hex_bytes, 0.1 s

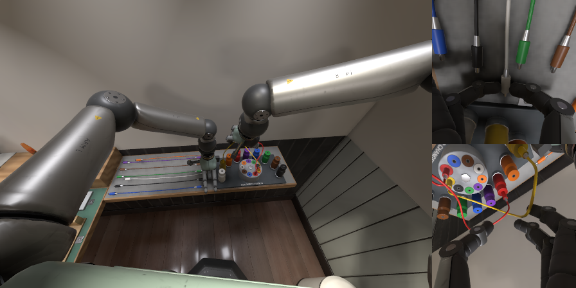R 112 439 431, 6 85 53, -88 -20 42, 30, tips 0 -25 145, 23 41 146, 0 23 147, -23 41 147. L -38 662 420, -1 100 1, -13 -1 99, 9, tips 0 16 129, 23 -103 129, 0 -11 131, -23 -102 129. Base. Camera 1513, 0 72 69, 100 0 0

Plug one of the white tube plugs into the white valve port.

80780D76B800800800C2A8008008008008008008008008008008008008087FC7F9800800800FFF8007E57DD80080D80B80087D7B7800814813800800800
